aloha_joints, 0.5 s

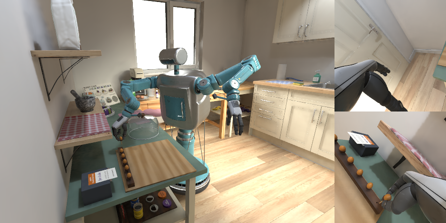R joints 104 7 -103 73 56 -75 90, 653 -25 102, 0 0 -100, 97 -26 0, 7, tips 15 30 124, 16 59 125, 7 44 68. L joints 56 131 -55 134 70 -49 74, 350 530 210, 0 0 -100, -73 -68 0, 96, tips 15 12 123, 21 -106 124, 4 -106 125. Torso joints 181. Base. Camera 1173 807 556, -72 -63 -30, -65 76 -2
[0.975, 2.278, -0.954, 2.340, 1.216, -0.860, 1.287, 1.00, 0.015, 0.012, 0.123, 0.021, -0.106, 0.124, 0.004, -0.106, 0.125, 1.817, 0.122, -1.794, 1.279, 0.969, -1.302, 1.573, 0.07, 0.015, 0.030, 0.124, 0.016, 0.059, 0.125, 0.007, 0.044, 0.068, 0.181, 0.000, 0.000, 0.000]

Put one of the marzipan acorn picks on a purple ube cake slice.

[0.974, 2.274, -0.955, 2.340, 1.211, -0.861, 1.292, 1.00, 0.015, 0.012, 0.123, 0.021, -0.106, 0.124, 0.004, -0.106, 0.125, 1.882, 0.290, -1.768, 1.593, 0.976, -1.451, 1.715, 0.00, 0.016, 0.040, 0.121, 0.017, 0.050, 0.122, 0.007, 0.044, 0.064, 0.182, 0.000, 0.000, 0.000]
